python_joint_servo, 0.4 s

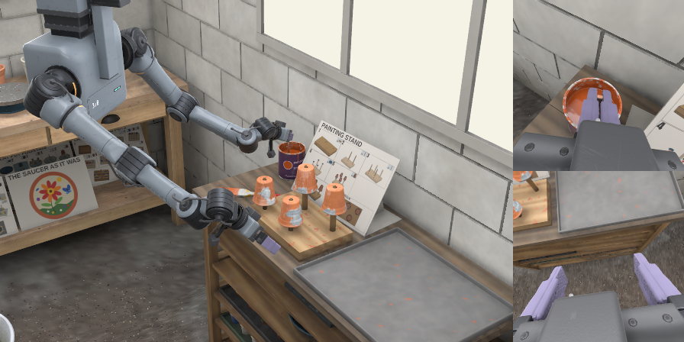R joints 57 1 48 46 -43 -88 -44, 734 -298 1177, 38 52 -76, 80 -59 0, 94. L joints 17 28 -21 68 67 -59 28, 509 611 1040, 19 84 -50, 97 -22 0, 6. Torso joints 725. Base. Camera 1303 -1848 2300, -31 82 -48, 94 35 -1
right.servo_j([0.996, 0.010, 0.845, 0.795, -0.750, -1.533, -0.760])
right.gripper.move(0.094)
left.servo_j([0.289, 0.486, -0.368, 1.180, 1.173, -1.027, 0.489])
left.gripper.move(0.006)
torso.move(0.725)
base.move(0.000, 0.000, 0.000)

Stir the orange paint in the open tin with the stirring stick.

right.servo_j([0.995, 0.008, 0.847, 0.798, -0.751, -1.534, -0.759])
left.servo_j([0.380, 0.464, -0.309, 1.025, 1.015, -0.959, 0.568])
left.gripper.move(0.000)
